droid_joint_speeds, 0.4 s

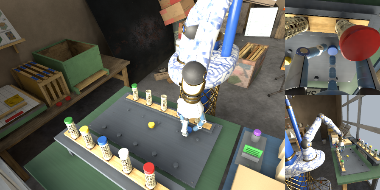R joints -44 40 -28 108 28 39 -64, 472 169 22, 0 -1 -100, 44 90 -1, 32, tips 0 -23 146, 21 12 147, -21 12 146. Torso joints 519. Base. Camera 946 337 566, -62 -50 -60, -57 82 -9

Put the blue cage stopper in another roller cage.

[0.01, 0.02, 0.01, -0.01, 0.01, -0.01, 0.00, 0.94, 0.000, 0.012, 0.000, -0.010, -0.005, 0.000, 0.006, -0.004, 0.000, 0.000, 0.000, 0.000, 0.000]
